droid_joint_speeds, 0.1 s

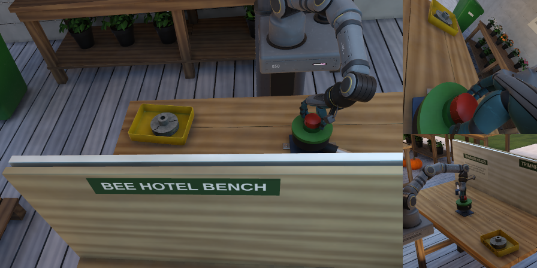R joints -31 61 -38 52 11 104 140, 513 48 122, 0 0 -100, -76 -64 0, 53, tips 13 6 105, 18 73 106, 3 72 106. Torso joints 558. Base. Camera 1263 -109 918, -65 -16 -74, -9 99 -13

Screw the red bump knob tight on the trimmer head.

[-0.65, -0.74, -0.02, 1.35, -0.87, -1.50, -1.27, 0.34, 0.000, 0.000, 0.000, 0.000, 0.000, 0.000, 0.000, 0.000, 0.000, 0.000, 0.000, 0.000, 0.00]
